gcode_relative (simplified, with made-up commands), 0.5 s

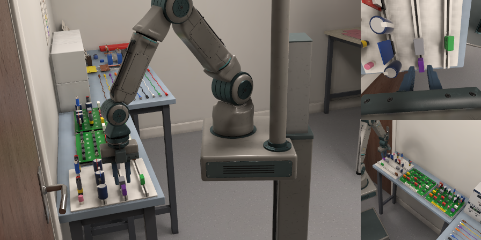R 412 272 69, 1 0 -100, -95 -32 -1, 25. Base. Camera 104 1454 725, 9 -93 -36, -100 -7 -6

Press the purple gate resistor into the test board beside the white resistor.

G91 G1 X-0.3 Y0.4 Z-23.4 A0.0 B0.0 C0.5 S24.8
